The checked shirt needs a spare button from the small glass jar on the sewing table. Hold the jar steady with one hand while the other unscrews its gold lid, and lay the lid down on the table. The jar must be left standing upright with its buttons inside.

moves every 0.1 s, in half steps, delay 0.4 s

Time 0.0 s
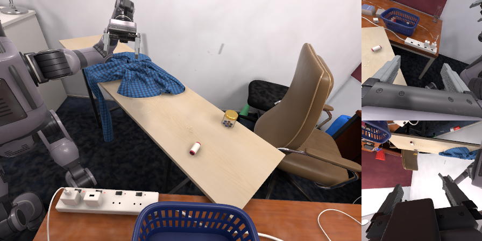C543 R399567288574535558433530567094e323609247 L456572404510549413401494485094e413604471

hold
L513504499500496500500
L532512500503488501500
L556520499503480501500
L579526498503474501500
L593530499505468502500
L597532501505466502500
L598532501505466502500e520484498
L598532501505464502500
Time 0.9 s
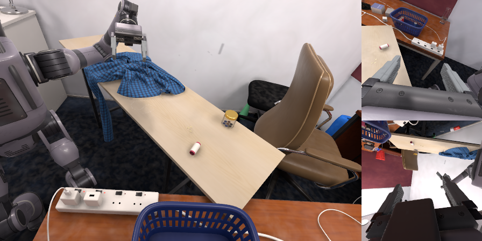C543 R399567288574535558433530567094e323609247 L465575404519550416404493475094e413604471

L598534501504464500500
L597532501504464500500
L598532503505464502500
L598532503505464502500e541476487
L598530503504466500500e543480483
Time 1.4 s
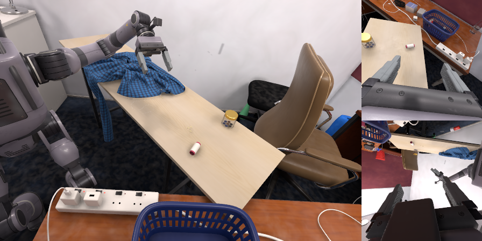C543 R399567288574535558433530567094e323609247 L493584404543555428417494445094e418598471

L598530503504466500500e549480477
L595532502504464500500e552478474
L595532502505464502500e557484466
L596530504505464502500
L594528505504464500500
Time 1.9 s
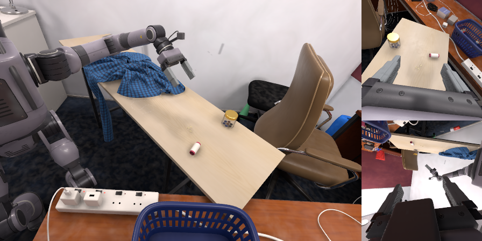C543 R399566288574535558433530567094e323609247 L520593404563558447438495421094e427592468

L593528503504466500500
L589528504504468500500
L574524502503472501500
L554516502502478499500
L532508500502486499500
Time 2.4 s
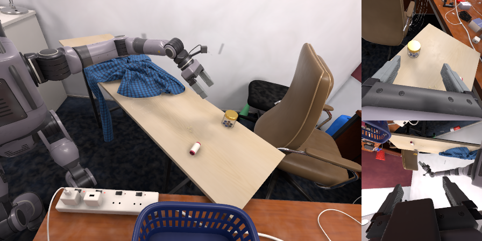C543 R399567288574535557433530567094e323609247 L546601405575561473467498406094e444587458

L513502499
hold
hold
L500500500
R500506500 L500506500
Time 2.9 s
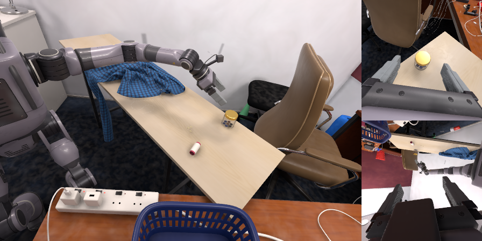C543 R399567288574535558433530567094e323609247 L561607405578562489486500401094e456587445

R500520500e500520500 L500520500e500518500
R500536500e500536500 L500536500e500536500
R500544500e500544500 L500544500e500542500
R500542500e498542501 L500544500e500540500
R500538500e500538500 L500536500e500540500
R500524500e504524498 L500524500e502530499
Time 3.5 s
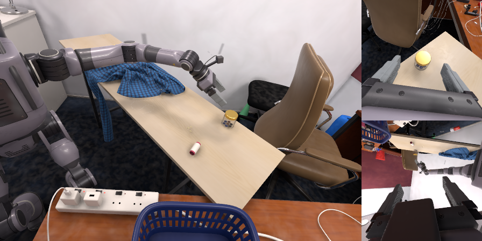C543 R399569288574535558433531567094e322611247 L561608405578562489486500401094e456588445

hold
L500498500
hold
hold
hold
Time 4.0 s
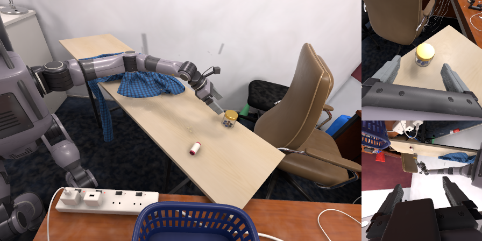C543 R399579288574535558433530567094e322622247 L561619405578562489486500401094e456599445

L508516498500500491500
L518534492498502483500
L530550488495504475500
L539560488496504468500
L550558486495504471500
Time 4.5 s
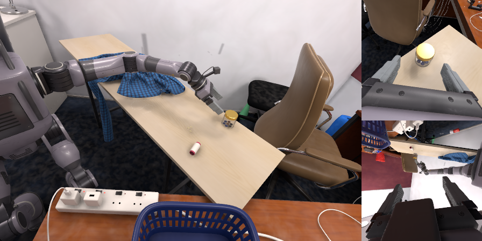C543 R399579288574535558433530567094e323622247 L562619405579561489486500401094e456599445

L555548483495504475492
L548532487498502483500
L535520492499500489500
L520508498
hold
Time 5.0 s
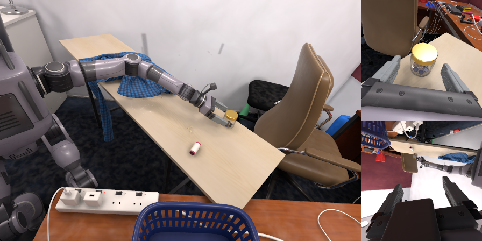C543 R399579288574535558433530567094e322622247 L573633402591539485484500401094e457602443

hold
L501498497500500500460
L502500499500500500460
L500500500500500500460
L498500501500500500490
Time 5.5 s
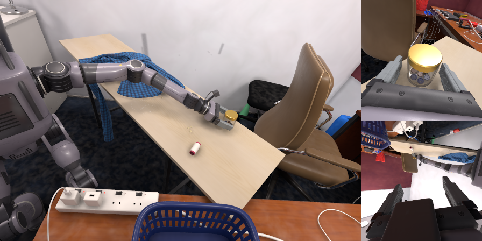C543 R399579288574535558433530567094e322622247 L579638400593533484484500401086e462605436

L500500500500500500490
L500500500500500500490
hold
hold
hold
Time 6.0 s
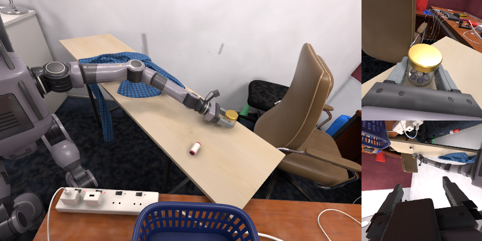C543 R399579288574535558433530567094e322622247 L579637400593533484484500401060e462605435

hold
R505498504504504507487 L500480500
R508496510509506513500 L496456497
R509492513514510517500 L478436489
R513492516517512523500 L461428478500504500500
R514490517517514527500 L440438465500514500500
R515492519518516529500 L425456455500522500500
R513494520517516527500 L416476448500528500500
R514494517515516528500 L409488443498532501500
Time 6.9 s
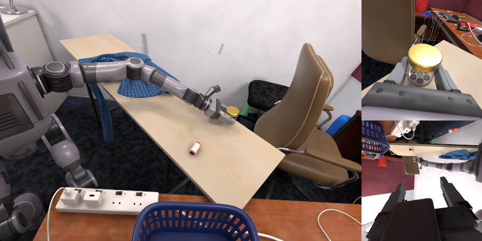C543 R401578290573538557434520572081e324619247 L577629399593533484483500401060e460603438

R513494516514516529500 L407496444498534501500
R514496517514518529500 L406496442498536501500e464496538
R514498517514520529500 L406496442498536501500e468498529
R511500517511518528500 L407498444500536500500e469498526
R511500517511518528500 L406498445500538500500
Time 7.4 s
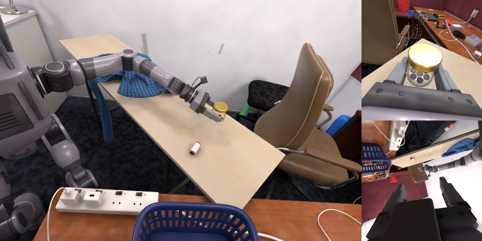C543 R405576295569548553444491582081e330609247 L556618387588532466463500407060e451599451

R511500517511520528500 L406496445498536501500
R513502516508522527500 L403496444498536501500
R513504516508522527500 L403496444500536500500
R511506517508522527500 L403496444500536500500e487498509
R510506515506522527500 L404496446498536501500
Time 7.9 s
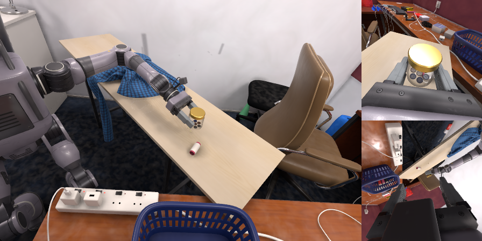C543 R408576299564560549463469587081e336599249 L532617373574532441437501422060e442598459

R510508515506524527500 L404494446498536501500
R510508515506526527500 L404494446500536500500
R510510515503524526500 L402494447500536500500
R510512515502524524500 L403496448498536501500
R510512515502526524500 L404496450498536501500
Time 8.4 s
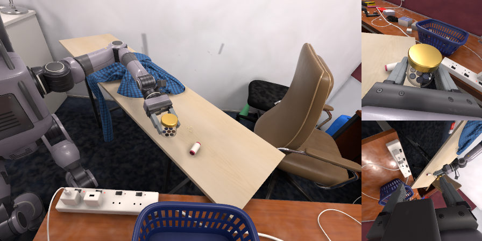C543 R412577304554574541495455589081e342589253 L503615357547532418413500451060e437596463

R510512515502526524500 L404494450500536500500
R510514515502526524500 L404494450500534500500
R509516513500528525500 L404494450500534500500
R510516515497528524500e514464529 L402494451500536500500
R510516515496528523500e509462529 L401494454500536500500
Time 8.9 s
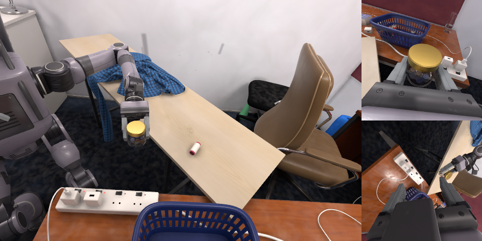C543 R415580308543585531528454584081e348581259 L475614343516532407401500483060e439598461

R509516513495528521500e507462530 L401494454500534500500
R509518513495528521500e510468531 L404496455501534502500
R509518513495528521500e517476534 L407496455500534500500
R509518513494528522500e518476540 L412496460498532501500
R508518514493528520500e512468543 L431496470498524501500
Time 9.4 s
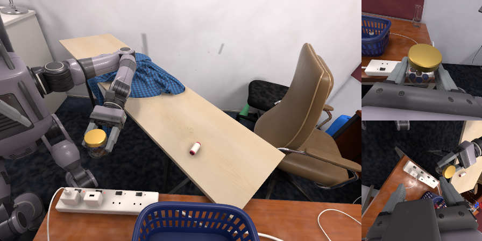C543 R418584313529593521559465573081e352573267 L448613329484533407401501517060e449599452

R508518514492530518500e509466545 L452496479500518500500
R509518511491530516500e514476547 L476498490
R508518510491526516500e516486546 L494498497500502500500e502492495
R505514509493520513500e516492537
R503508505495512507500
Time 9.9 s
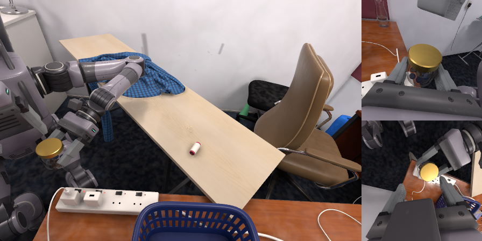C543 R420589316515598511581482556081e356564277 L425612319459532415410500544060e462600435

hold
R501500502
R500500500500500500500
hold
R500504500500500500494
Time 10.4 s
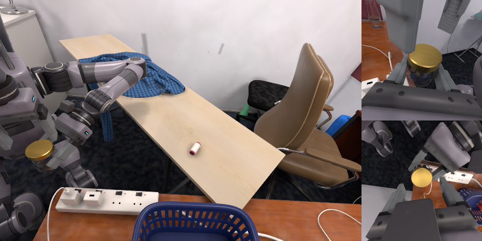C543 R422593319501600501594499535081e360561288 L420611317454533418413500549060e464599432

R501520502
R499538503
R498542501
R500534500 L500500500
R500518500
R500508500
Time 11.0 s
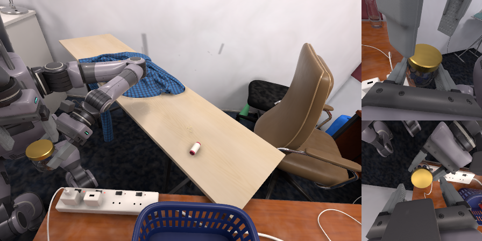C543 R422595319501600500594499535081e360561288 L420611317454533418413500549060e463599432

hold
R500500500500500500460
R500498500500500500460
R500498500500500500460
hold
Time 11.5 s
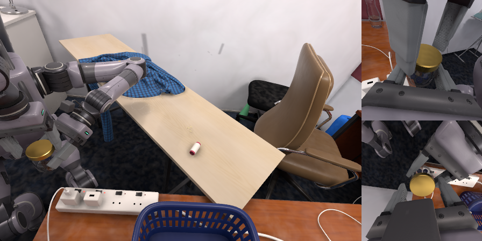C543 R422603319501600500594499535075e360564285 L421611317454533418413500549060e463599432

hold
R500500500500500500490
R500500500500498500490
R500500500500486500490
R498500501500468500500
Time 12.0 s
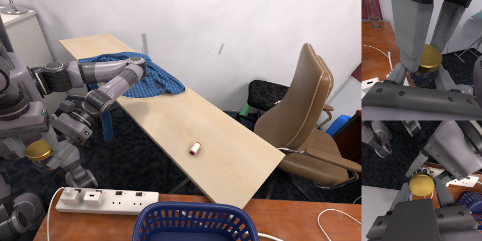C543 R422603319501600500594499535059e360564285 L420611317454533418413500549060e464599432

R496500502501444502500
R496500502501424502500
R496500502498408501500e501498502 L500500500
R496500502498396501500
R497500499499394503500e503504501
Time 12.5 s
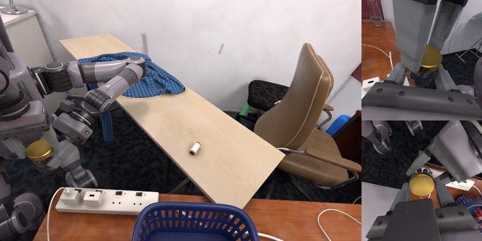C543 R423603319502600501587498549059e361564284 L421611317455533417412501548060e463599432

R497500499499394503500e500496504
R497498499498396501500
R497498499498396501500e500498504
R497500499498396501500
R497498499498398501500e502498504
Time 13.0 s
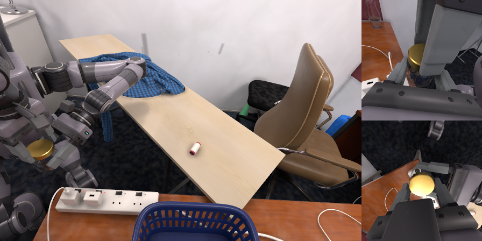C543 R423602319501600501517498599059e361566284 L420611317454532417413500549060e463599432

R496498497498396501500e498490505
R496498497498394501500
R498498496498396501500e500496504
R498498496498396501500
R498498496497396499500e501500502
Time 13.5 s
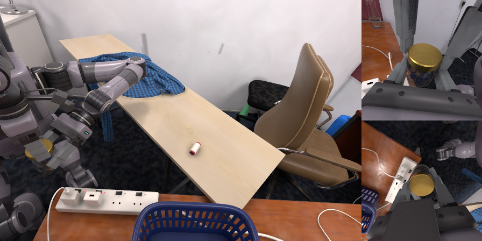C543 R422602320500600501428499569059e362566285 L420611317454532417413501549060e463599432

R498498496497396499500e496490505
R498496496497398499500
R498496496497396499500e500498500
R500496496498396501500e496492502
R501496497500396500500
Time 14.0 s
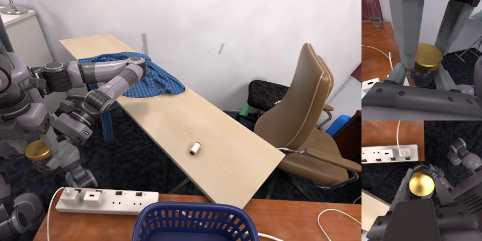C543 R422602320499600501403499477059e362565285 L421611317454533417413501549060e464599432

R501496497500396500500
R499496498499404498500
R500498500499440498500
hold
hold
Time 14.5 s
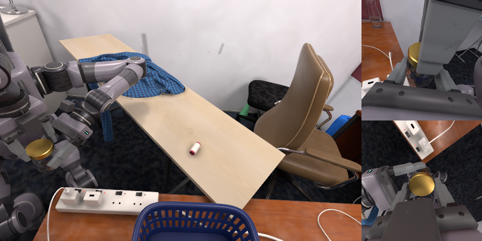C543 R422601319500600500465500406059e361564286 L421611317454533417413500549060e464599432

hold
R499490498
R500480500
R500476500e496482514
R500478500e494478515 L504500503
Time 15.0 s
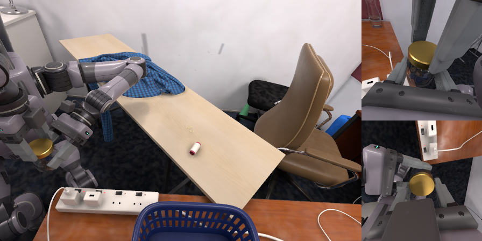C543 R422601319500600499501499400059e362566285 L421612317454533418413500549060e463599432

R500486500e494484510 L521500509500492500500
R501494502503502501500e496490505 L545502519500484500500
R501496502504506500500 L568502533500476500500
R501496502506506499500 L587504541500468500500
R499496503506506499500 L596504545500464500500
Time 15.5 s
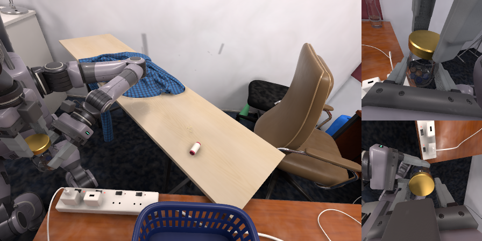C543 R422596319500600499500499400059e361563287 L422612317454533417412500548060e463599433

R501496502506508499500 L599504546500464500500
R501496502508508498500 L601506547500464500500
R504496503508510498500 L602506549500464500500
R504496503508510498500 L600504550500464500500
R505496504508508498500 L601504551500464500500e465498528
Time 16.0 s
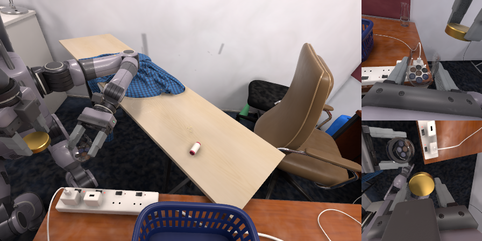C543 R422595320501600504495504400059e360562287 L444612327479533408403500522060e453600449

R506498503508508498500 L600506550500464500500e474500519
R507500505508508498500 L600506550500464500500e477496517
R507502505508508498500 L600506552500464500500e483494511
R507502505506508499500 L598506553502464499500
R510502506506508499500 L601504554502462499500
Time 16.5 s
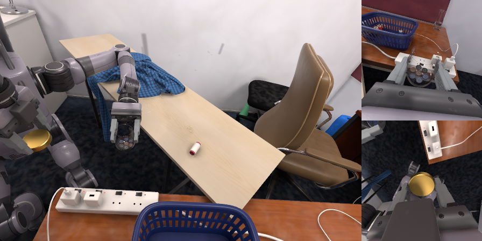C543 R423594320504599511487512402059e360562285 L472614341511532406401500488060e441599460

R510502506508510498500 L600504552500464500500
R510502506508510498500 L598504553499464498500
R508500507508508498500 L599504555500464500500
R508500507508508498500 L599504555500464500500e514510492
R509502504508508498500 L597506556502464499500
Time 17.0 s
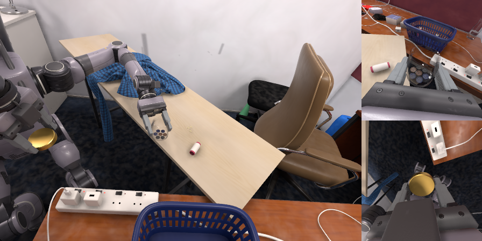C543 R426594322506598518479519404059e360564284 L500615355543533416411500454060e437597463

R509502504508508498500 L597504556502462499500
R509500504508510498500 L597504556500462500500
R510500506508510498500 L600504557500462500500
R510502506506508499500 L597502556502464499500
R507502505506508499500 L594504555502464499500
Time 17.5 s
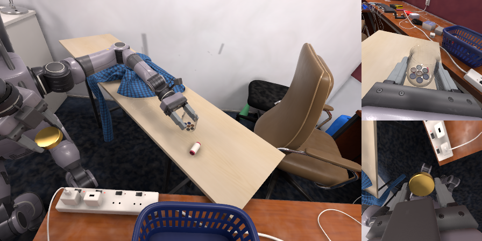C543 R428595324510596525472527408059e360565283 L528617371569533435432500427060e440597460

R508502507508508498500 L595504557499464498500
R510500506508508498500 L593510556499466498500
R509500504506508499500 L592518554502468499500
R508500502505506497500 L582538549502474499500
R506502503505506497500 L567556538500484500500
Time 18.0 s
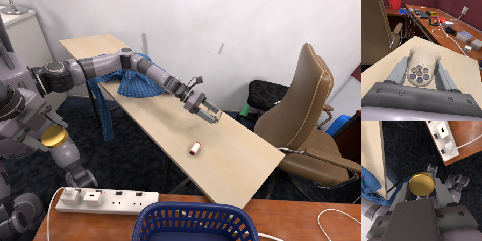C543 R431595325514594530464533413059e360567282 L555618386587533463461500408060e449599453

R505500504 L546566525500492500500
R504500503503504501500 L522562511
L508546502
L502528499500500500529
L499512498
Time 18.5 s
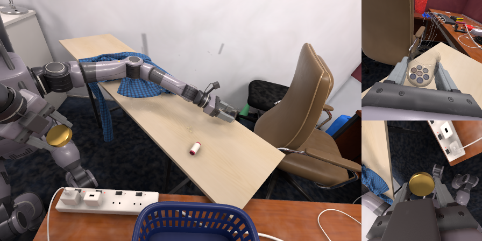C543 R433595326518592534460539417059e360568280 L577628400593532484483500401060e460603439

hold
hold
hold
hold
hold
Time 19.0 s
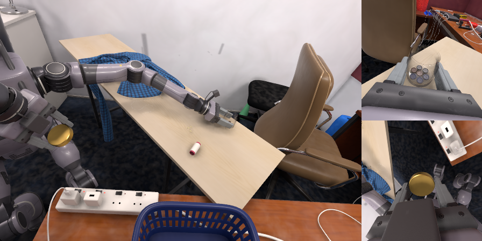C543 R433595326518592535458540418059e361568280 L579637400593532485484500401060e462606436

hold
L484488504500500504500
L464474506503500510500
L444460510503500514500
L429456507502502517500
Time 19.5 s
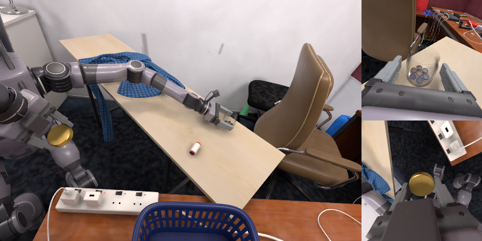C543 R433595326518592535458540418059e361568280 L579637400593532485484500401089e462606436

L418454497502510517500
L415458483506518515500
L417466470508526510500
L422474458506534506500e466498534
L427478455506536506500e469504531
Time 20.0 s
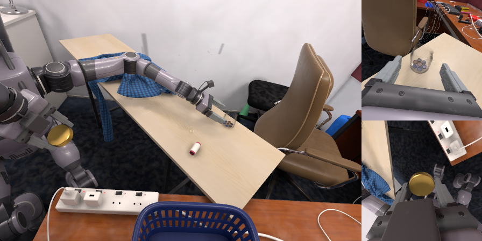C543 R433595326518592535458540418059e361568280 L565628402589543484482500402089e455601446

L427478455506534506500
L425478455506534503500
L426480456506536503500
L426480456505536504500
L426478456505536504500
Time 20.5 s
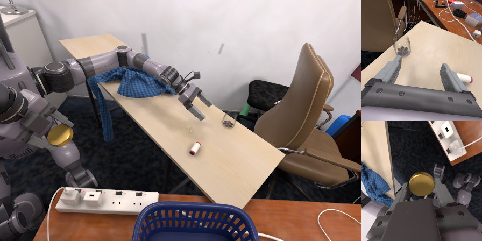C543 R433595327518592535458540418059e361568281 L543619393578551464456505411089e444599457

L426478456506534503500
L426478456506534503500e497510504
L425478459507534505500
L425478459507534505500
L424478457505536504500
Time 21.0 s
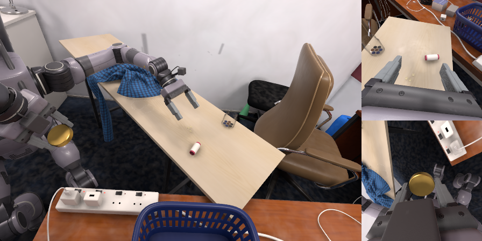C543 R433595326518592535458540418059e361568280 L521613381561556444428508431089e438598462

L425478459505536504500
L426480461506534503500
L423478460506534503500
L424478462506534503500
L423478460507534505500
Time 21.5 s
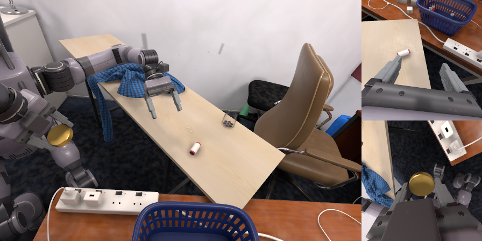C543 R433595326518592535458540418059e361568280 L500607370538562431410509458089e438599462

L423478460507534505500
L422478463505534504500
L423478465505534504500
L423478465506534503500
L425480464506534503500
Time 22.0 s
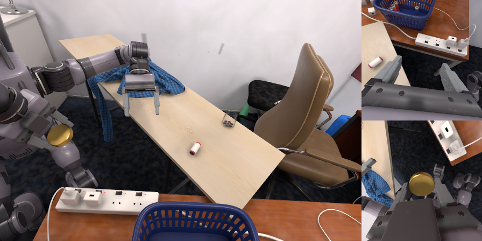C543 R433595326518592535458540418059e361568280 L478602359512568427401508490089e444599458

L423478465506534503500
L426478465506534503500
L430480468506532503500e534482445
L445484475505524504500
L464488484502516504500
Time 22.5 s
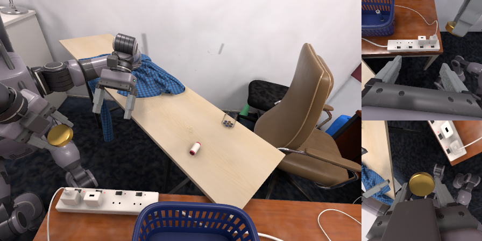C543 R433595326518592535458540418059e361568280 L457596349487572432403505524089e454597447

L482496492501510502500
L494498497
hold
hold
L495502487500500500495
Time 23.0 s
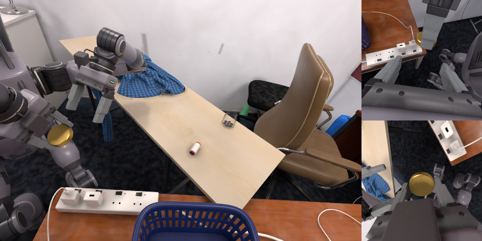C543 R433595326518592535458540418059e361568280 L442591342470574440411500546089e462594434

L486506471
L477510453
L473510446
L473508446
L476506456500498500497
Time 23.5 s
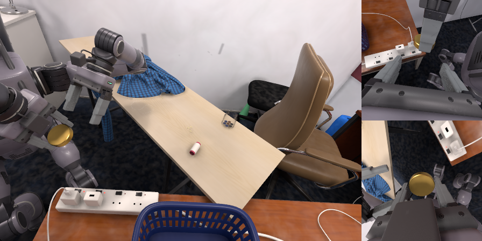C543 R433595326518592535458540418059e361568280 L440592340469574441411500547089e463593432

L481506465
L486504475
L495502487
hold
L500500500
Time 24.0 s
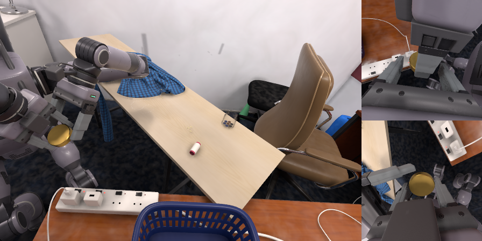C543 R433595326518592535458540418059e361568280 L433594327469574441411500546081e468591420

L500500500500502500460
L500500500500502500460
L500500500500500500460
L500500500500500500460
L500500500500500500490
L500500500500500500490
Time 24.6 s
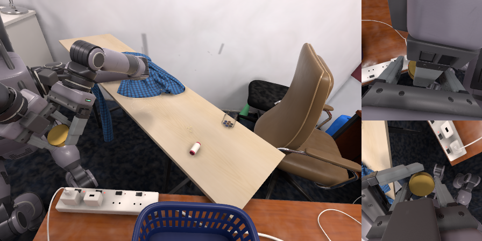C543 R433595326518592535458540418059e361568280 L432594325469574441411500546081e468591416

L500500500500500500490
hold
hold
hold
hold
hold
R500500500500500500511
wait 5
R497488495
R493468488
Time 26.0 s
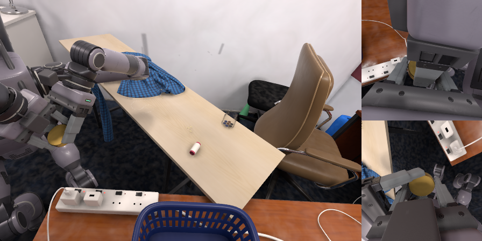C543 R433595326518592535458540418059e361568280 L432594324469574441411500547060e468591416

R484448475501500497500
R470434462502500495500
R453436448506500490500 L507502508497498499500
R438452441507500484500e424488425 L521506522496498500500
R429466438507500480524 L539510538493496504500e482516562
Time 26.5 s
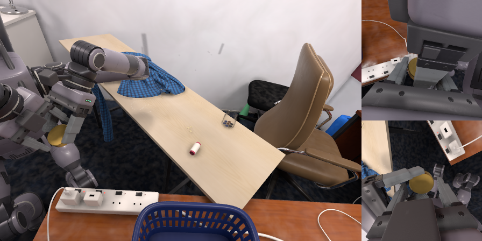C543 R433593326518592535458540418070e360567281 L432594324469574441411500546060e468591416

R426472440507498480500 L556516551491496505500e472524586
R435476449507498484500 L564518563489496504500e459522596
R453484460507500487500 L568520565487494505500
R471490477 L571520566488494507500
R488496491502500499500 L571520566489494506500
